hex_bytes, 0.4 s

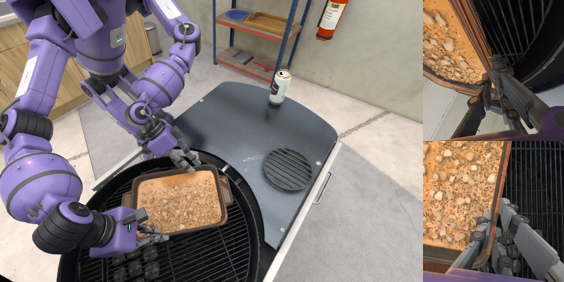R -173 587 124, 39 91 13, 16 7 -98, 9. L -89 593 349, 57 76 -31, -9 43 90, 9. Camera 624, -2 79 62, 100 2 0

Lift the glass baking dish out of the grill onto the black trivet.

8048007FC800800800FEF7F97FE7FD800800800FFF
